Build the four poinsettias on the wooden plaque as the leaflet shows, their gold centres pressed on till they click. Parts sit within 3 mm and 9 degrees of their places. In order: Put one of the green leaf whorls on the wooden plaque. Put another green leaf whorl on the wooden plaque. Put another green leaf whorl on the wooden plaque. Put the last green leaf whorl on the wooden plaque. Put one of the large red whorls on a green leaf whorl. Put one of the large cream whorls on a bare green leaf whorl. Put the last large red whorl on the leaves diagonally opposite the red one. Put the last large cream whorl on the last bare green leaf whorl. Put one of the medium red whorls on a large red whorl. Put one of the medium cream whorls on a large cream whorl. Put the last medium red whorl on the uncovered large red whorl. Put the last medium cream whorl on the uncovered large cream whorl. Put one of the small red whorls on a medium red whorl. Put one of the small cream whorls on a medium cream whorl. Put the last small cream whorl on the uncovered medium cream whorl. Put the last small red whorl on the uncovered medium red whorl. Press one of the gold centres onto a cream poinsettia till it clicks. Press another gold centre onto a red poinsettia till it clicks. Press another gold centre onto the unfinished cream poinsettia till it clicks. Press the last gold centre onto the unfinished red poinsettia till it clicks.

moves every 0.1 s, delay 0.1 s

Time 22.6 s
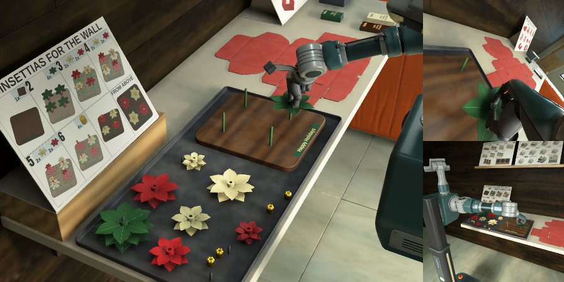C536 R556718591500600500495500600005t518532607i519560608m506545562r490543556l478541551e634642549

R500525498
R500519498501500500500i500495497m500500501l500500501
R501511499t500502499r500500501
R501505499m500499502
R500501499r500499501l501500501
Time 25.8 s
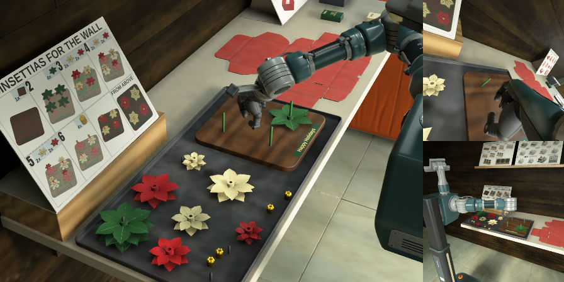C536 R520710555500600501462499592014t517526606i517568607m506543574r490540566l479540559e610641554

R460499459500490500500
R460499459500489500500
R460499458500489500500
R460500458500490500500
R460499459500490501500
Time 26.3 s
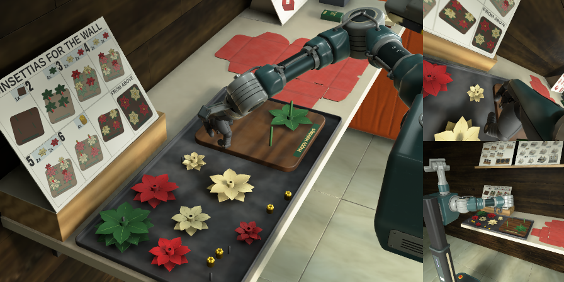C536 R499710534500600501445500584014t517526606i517568607m506543574r490540566l479540559e588643552

R461499458500490501500
R461499458500489500500
R461500458500489500500
R460500459500490501500
R460501459500490501500
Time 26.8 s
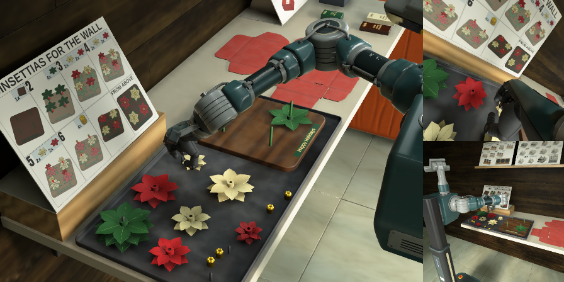C536 R478710513500600501431500572014t517526606i517568607m506543574r490540566l479540559e566646543

R460502458500490500500
R461504458500489500500
R461506459500489501500e460471464
R462512461500490501500e462473461
R464514465500491501500
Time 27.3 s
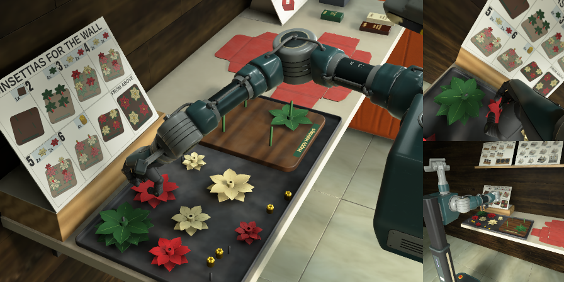C536 R457713492501600501418500558015t517526606i517568607m506543574r490540566l479540559e546645528

R476524473500491500500
R486524486500493501500
R496521495
R500515498500499501500
R501508499
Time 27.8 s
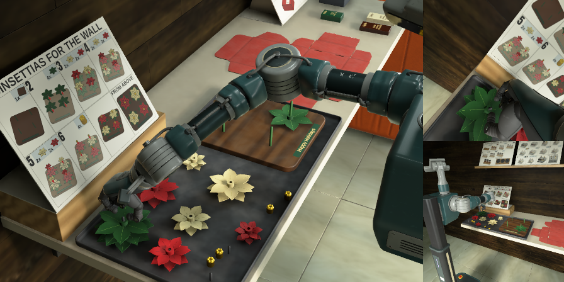C536 R448724483500600500412500548015t517526606i517568607m506543574r490540566l479540559e536648515

hold
hold
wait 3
R501500500
hold
hold
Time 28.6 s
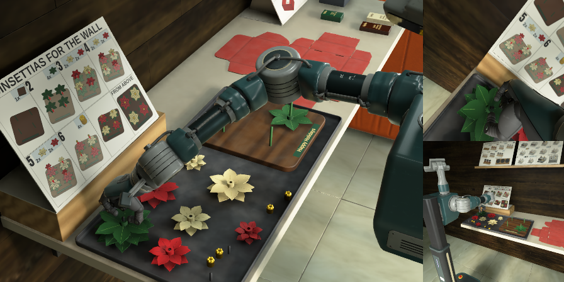C536 R448725483500600500412500548015t517526606i517568607m506543574r490540566l479540559e536650515

hold
R501502499
R501505499
R500508499
R500508498
R501505498
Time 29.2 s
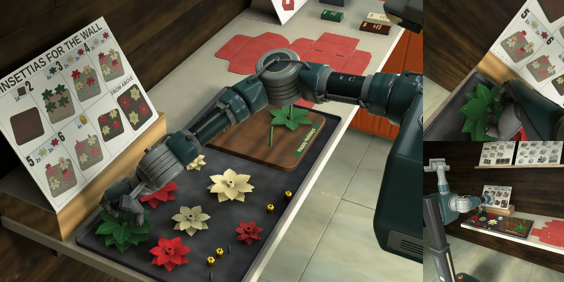C536 R448728483500600500412500548015t517526606i517568607m506543574r490540566l479540559e536651515

hold
R501501499i500499501
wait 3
Rt500500501i500501501
Rt500504500i500496500
Rt500505500i500495500
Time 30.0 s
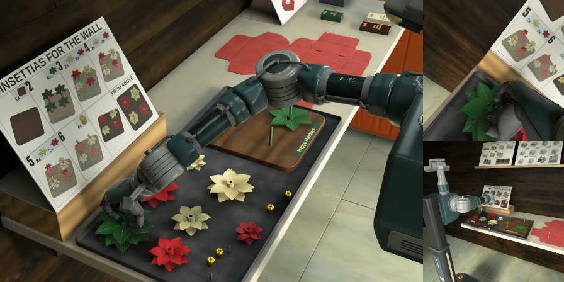C536 R448728483500600500412500548014t517526606i517567608m506543574r490540566l479540559e536652515

hold
Rt500503500i500495500
hold
Rt500499500i500498500
Rt500500499i500499499
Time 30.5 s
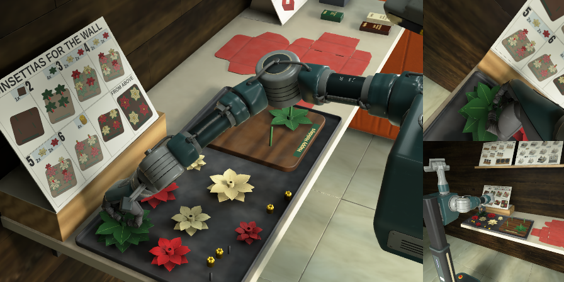C536 R448729483500600500412500548006t517531606i518560608m506543574r490540566l479540559e536652515

Rt501504498i501496498m500500497r500501498l500500498
Rt501507497i501494497r500500497
Rm500500497r500500497l501500497
R501498499t500507497i501492497m500500497r500500497
R500493499m500500497r500500497l501501498e498494499
R500486499m500500497r500500497l500500498e498491500
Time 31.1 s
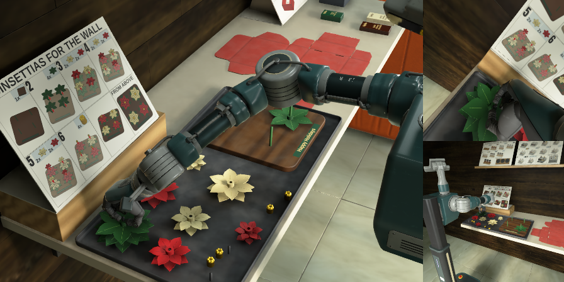C536 R448728483500600500412500548004t518532606i518560608m506543569r490540562l479540556e536652515

R500476498m500500497r500500497l500500498e501486503
R503469502500501500500e504483507
R509468512500504500500t501506497m500500497r500501498l500501498e508480513
R516472524500507500500
R523479537500509500500
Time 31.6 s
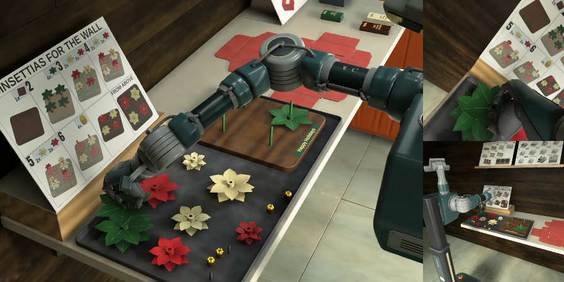C536 R450715487500600500414500551004t518533606i518560608m506543565r491541558l479541553e538644518

R528485545500511500500m500501498r499501499l500501498
R531491548500512499500e528492529
R531495547500512499500e529494527
R530497547500512500500m500501500r500501499e530494525
R530498548500512500500
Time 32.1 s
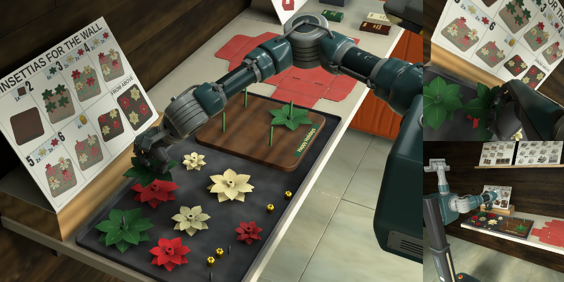C536 R465709510500600500426500567005t518533606i518560608m506544563r490542557l478542551e552639533

R530499548500512499500
R530499548500512499500
R530500548500511500500e530498517
R531500548501511500500
R531498548501512500500
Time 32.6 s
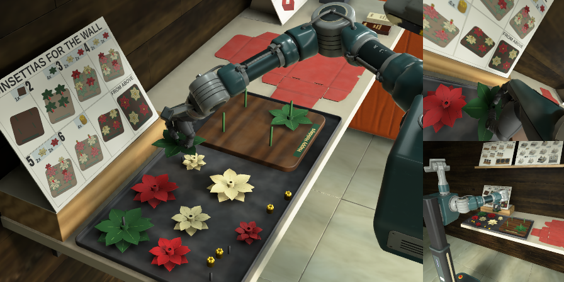C536 R480709536500600500442500581005t518533606i518560608m506545563r490542556l478542551e568638544

R531499547500512500500
R530499548500512500500e528500510
R530500548500512499500e526499508
R530499548501512499500e527500507
R531499548501511500500e524502506
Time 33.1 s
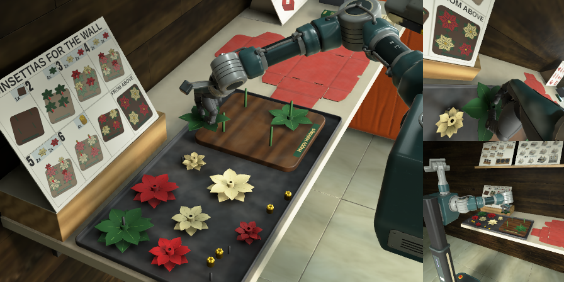C536 R496709562500600500460500592005t518533606i518560608m506545563r490542556l478542551e584637551

R531499548500511500500e524502505
R531499548500512500500e521503504
R530499547501512500500e517502502
R530499547501512500500e513502502
R530499547500512500500e513503501
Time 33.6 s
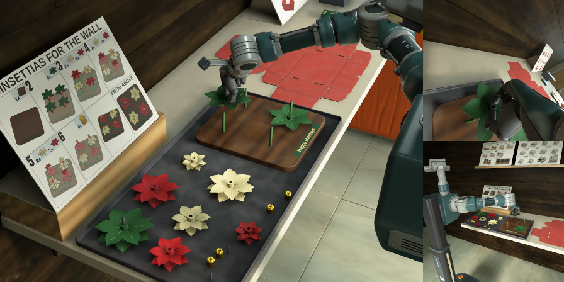C536 R511710588500600500480500598005t518533606i518560608m506545563r490542556l478542551e596638553

R529499545500511500500e509502501
R525501537501509500500e504504501
R518502527501507500500
R511506515501504500500
R505507507
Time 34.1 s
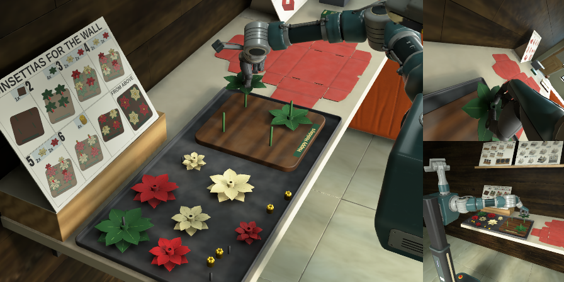C536 R523711607500600500497500600005t518533606i518560608m506545563r490542556l478542551e601639554

hold
hold
hold
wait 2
R500499498
R500499497
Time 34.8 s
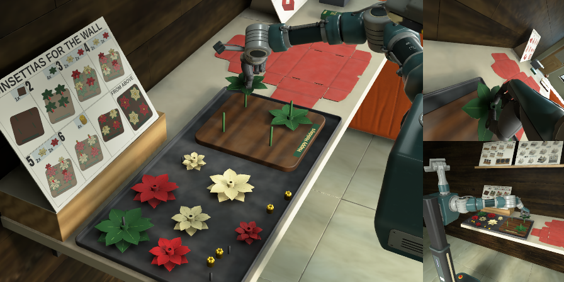C536 R524712609500600501497500600005t518533606i518560608m506545563r490542556l478542551e601640553

hold
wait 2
Rt500506497i502491495r500501500
R501501498500501500500
R501504498
R501505498500501500500
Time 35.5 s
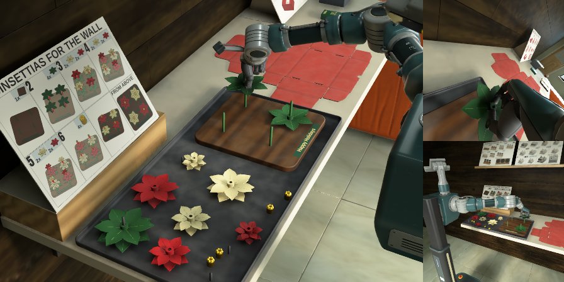C536 R524712608500600500498500600005t518533606i518560608m506545563r490543556l478542551e600640554

R501505498
R501505498
R500505498
hold
hold
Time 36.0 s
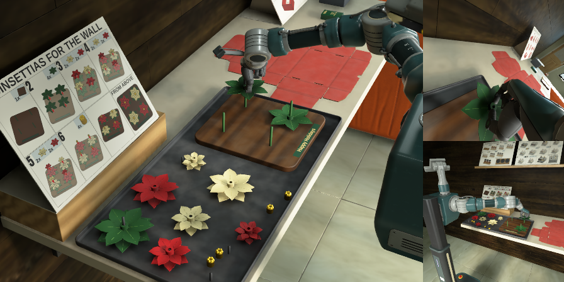C536 R524716608500600500498500600005t518533606i519560608m506545563r490543556l478542551e600642553

hold
R501505499
R501512499t500504498i501493496
R501522499t500503499i501494497
R501527499t500502499
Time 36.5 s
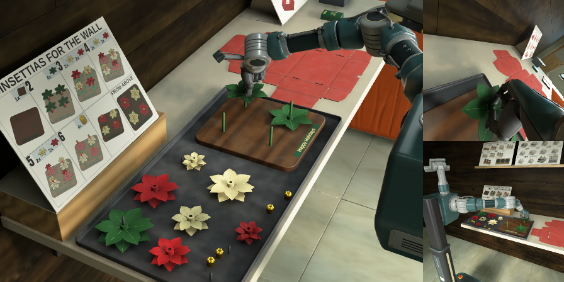C536 R524720608500600500498500600005t518532606i518560608m506545563r490543556l478542551e599643553

R501526499i501495497
R500519499l500500501e492506498
R501511498t500502499m500500501r500500501
R500505498i500496498
Rm500499502r500499501l501499501
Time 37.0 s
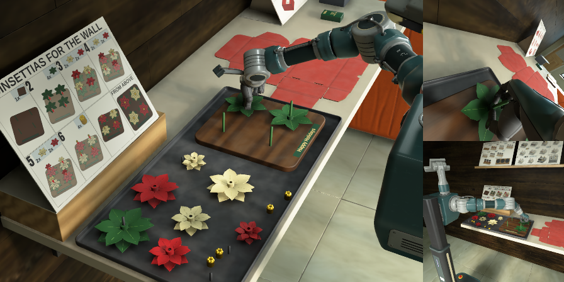C536 R524730608500600500498500600005t518532607i519559608m506545563r490543557l478542551e596647553

hold
R501499499t500501499
Rm500500501r500500501l500500501
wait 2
R501499499500501500500i501498499
Rt500501500i500499500r500500499
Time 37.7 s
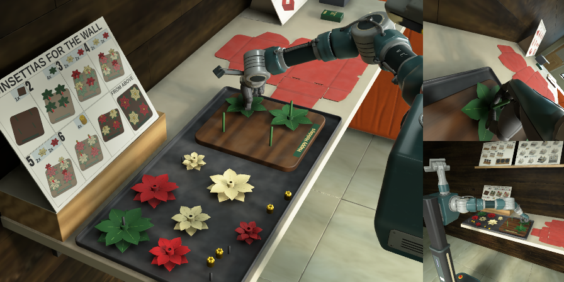C536 R524731608500600500498500600005t518532607i518559608m506544566r490542559l478541553e595647553

R500499498500501500500t500499500i500501500l500500499
Rt500498500i500502500
R501498499t500497500i500502499
R501496499t500496501i500503500
R501493498t500495500i499506500m500499503r500499502l500500502
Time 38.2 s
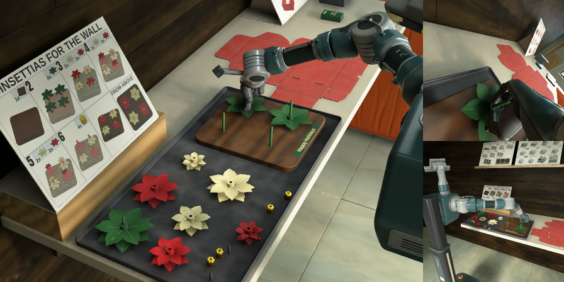C536 R524730608500600500500500600009t518529607i518562607m506544566r490542558l478541552e595647553

R500490498t500498499m500499505r500499504l501498503
R500486498m500500506l501499505
R500482498m500500505
R500473498r500500502l500500504
R499466496m500500502l500500502
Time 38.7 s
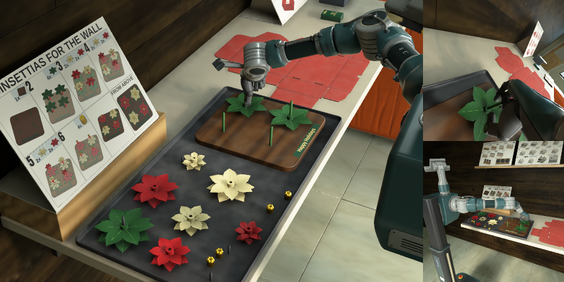C536 R524724608500600500500500600014t518526606i517568608m506543573r490541562l479540557e597645553

R493466485500499500500r500500502
R484472472500497500500r500500502l500500501e498488499
R476483460500496500500e490491499
R472492454500495500500r500500502e486493498
R471498451500494500500r500499501
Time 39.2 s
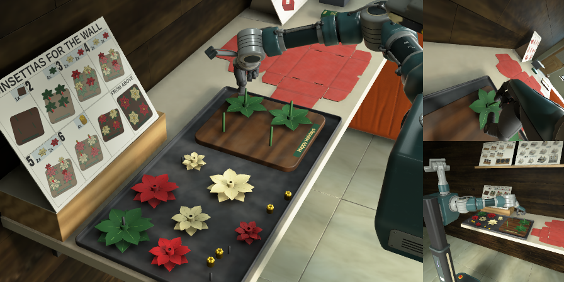C536 R517711596500600500495500600014t518526606i517568608m506543574r490541565l478539560e598639553

R472499451500494500500
R472500450500494500500
R471500450500494500500e473498494
R471499451500494500500
R471498451500494500500
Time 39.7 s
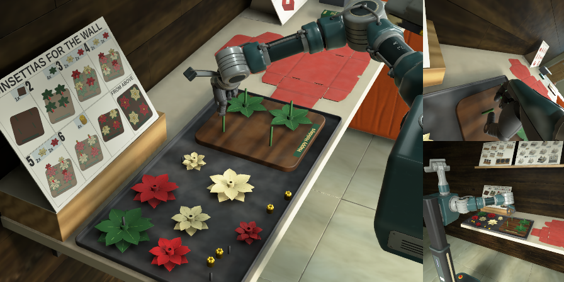C536 R502711571500600501485499599014t518526606i517568608m506543574r490540566l478539560e588638551

R471499451499494500500
R471500451499494500500
R471500451500494500500e465501486
R471500450500494500500e465499484
R471499451500494500500e466498482
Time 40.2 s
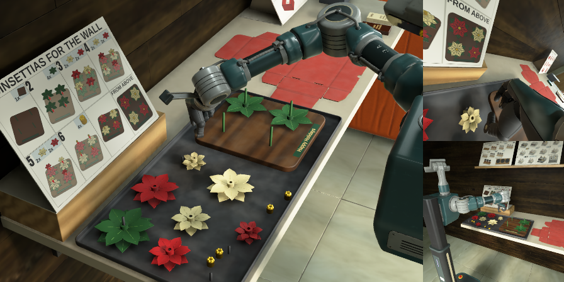C536 R488710549500600500475500597014t518526606i517568608m506543574r490540566l478539560e572638546

R472500451500494500500
R471499451500494500500
R471498451500494500500
R471500451500494500500e465503472
R472501451500494500500e468502471
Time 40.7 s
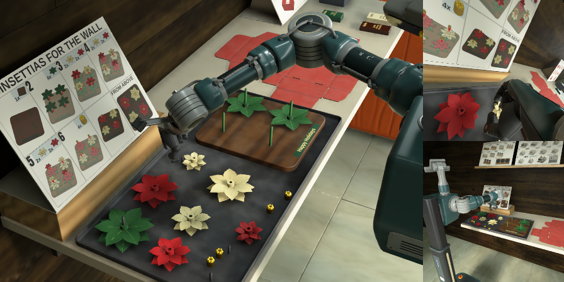C536 R471710521500600500464500593014t518526606i517568608m506543574r490540566l478539560e554639535

R472501451500494501500
R472503451500494501500
R471505452500495500500e470507462
R472509452500495500500
R473515454500494501500
